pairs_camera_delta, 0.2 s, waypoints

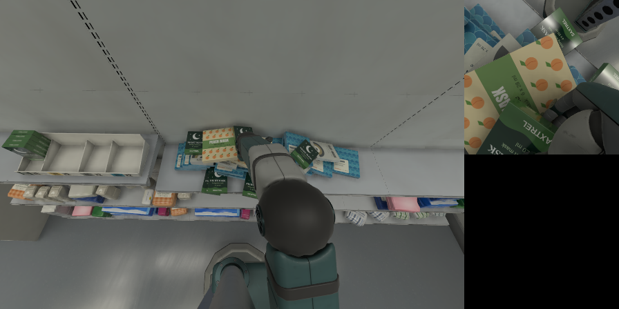R 57 -44 814, 3 -51 86, -12 85 51, 22, tips 16 28 124, 21 67 125, 4 64 125. Base. Head 90 62. Camera 890, 0 -47 -88

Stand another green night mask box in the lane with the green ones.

position x=+1 y=-1 z=-3 rotation rx=+0.3 ry=-0.1 rz=+0.1 grip=-18 thumb thumb_x=+2 thumb_y=+24 thumb_z=-9 index index_x=-1 index_y=-15 index_z=-5 middle middle_x=+0 middle_y=-7 middle_z=-3 | base forward=+0 left=+0 turn_left=+0.0 | head pan=-0.1 tilt=+0.0
